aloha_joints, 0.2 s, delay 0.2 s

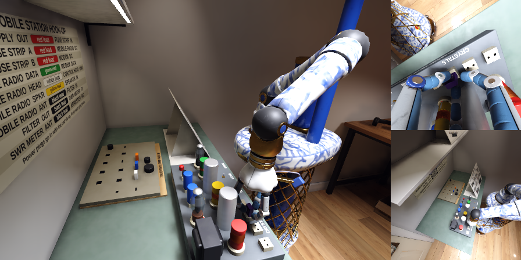R joints -81 51 -59 103 51 57 -14, 423 295 92, 1 -1 -100, 97 26 1, 21, tips 0 -19 146, 15 9 146, -16 10 146. Torso joints 577. Base. Camera 756 566 497, -45 -80 -40, -88 48 3
[-1.411, 0.885, -1.027, 1.796, 0.887, 0.998, -0.244, 0.15, 0.000, -0.019, 0.146, 0.015, 0.009, 0.146, -0.016, 0.010, 0.146, 0.577, 0.000, 0.000, 0.000]

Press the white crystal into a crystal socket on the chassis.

[-1.425, 0.845, -1.060, 1.784, 0.841, 1.038, -0.220, 0.19, 0.000, -0.021, 0.146, 0.019, 0.011, 0.147, -0.018, 0.010, 0.147, 0.577, 0.000, 0.000, 0.000]
